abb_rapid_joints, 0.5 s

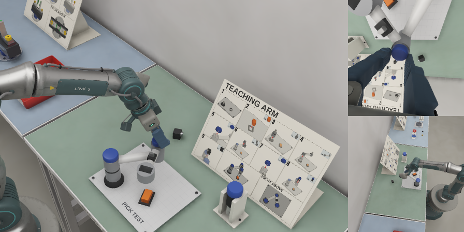R joints 17 4 109 0 47 2, 522 -147 180, 33 -10 -94, 31 95 0, 36. Torso joints 17. Base. Camera -37 -832 1134, 48 53 -70, 74 -67 0
MoveAbsJ [16.5,3.8,109.4,-0.5,46.6,1.9], vmax, fine, tool0;
g_MoveTo 36.0;
Set_torso [17.3];
Set_base [0.0,0.0,0.0];

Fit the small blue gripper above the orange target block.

MoveAbsJ [16.4,3.7,109.2,-0.5,47.0,2.1], vmax, fine, tool0;
g_MoveTo 49.2;
